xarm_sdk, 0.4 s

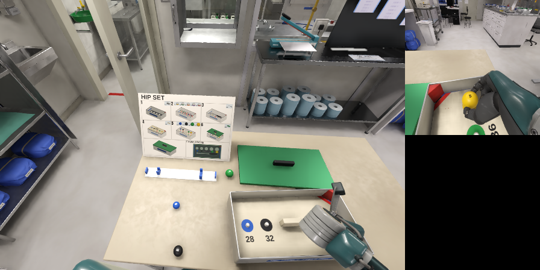R 435 -317 90, 54 -7 -84, -13 -99 0, 21, tips 14 23 124, 15 71 125, 6 45 62, -10 43 56, -22 42 51. Base. Camera 126 23 692, 63 24 -74, 36 -93 0
arm.set_servo_cartesian([435.2, -317.0, 89.5, -180.0, -33.0, -7.5])
arm.set_gripper_position(183)
arm.move_thumb(14.4, 22.6, 124.3)
arm.move_index(14.6, 71.2, 125.2)
arm.move_middle(6.3, 45.4, 62.4)
arm.move_ring(-9.9, 43.0, 56.1)
arm.move_little(-21.9, 41.8, 50.7)
base.move(0.0, 0.0, 0.0)

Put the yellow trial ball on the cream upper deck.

arm.set_servo_cartesian([434.9, -316.6, 74.5, -179.9, -33.0, -7.5])
arm.set_gripper_position(51)
arm.move_thumb(16.0, 36.5, 121.3)
arm.move_index(17.0, 56.7, 122.0)
arm.move_middle(6.4, 45.4, 62.3)
arm.move_ring(-10.0, 43.2, 56.1)
arm.move_little(-21.5, 41.8, 50.6)
